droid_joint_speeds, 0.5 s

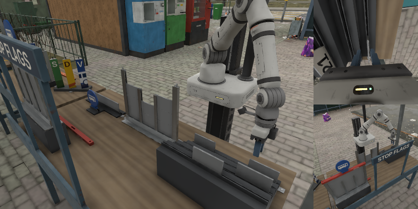R joints -49 42 106 -1 29 -41, 418 403 878, 4 4 -100, -100 1 -4, 28. Torso joints 553. Base. Camera 1111 521 1415, -64 -60 -48, -67 74 -3

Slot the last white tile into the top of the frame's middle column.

[-0.06, 0.14, -0.17, 0.02, 0.09, 0.05, 0.75, 0.000, 0.000, 0.000, 0.000]
